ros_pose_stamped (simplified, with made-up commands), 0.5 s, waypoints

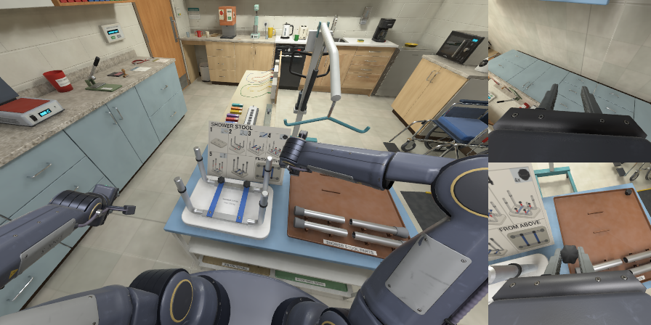R 537 -117 235, 53 -24 -81, -21 -97 15, 30. L 271 518 220, 45 45 -77, -88 7 -47, 45. Base. Camera 51 15 728, 69 12 -71, 18 -98 0
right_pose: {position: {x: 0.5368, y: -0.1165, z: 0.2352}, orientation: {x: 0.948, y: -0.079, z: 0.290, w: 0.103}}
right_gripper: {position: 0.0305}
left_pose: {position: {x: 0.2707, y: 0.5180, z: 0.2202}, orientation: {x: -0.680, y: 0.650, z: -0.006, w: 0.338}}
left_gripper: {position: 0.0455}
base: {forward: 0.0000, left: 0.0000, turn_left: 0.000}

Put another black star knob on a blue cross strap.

right_pose: {position: {x: 0.4276, y: 0.0532, z: 0.2531}, orientation: {x: 0.951, y: 0.101, z: 0.293, w: 0.015}}
right_gripper: {position: 0.0000}
left_pose: {position: {x: 0.2706, y: 0.5181, z: 0.2201}, orientation: {x: -0.680, y: 0.650, z: -0.006, w: 0.339}}
base: {forward: 0.0001, left: 0.0000, turn_left: 0.000}
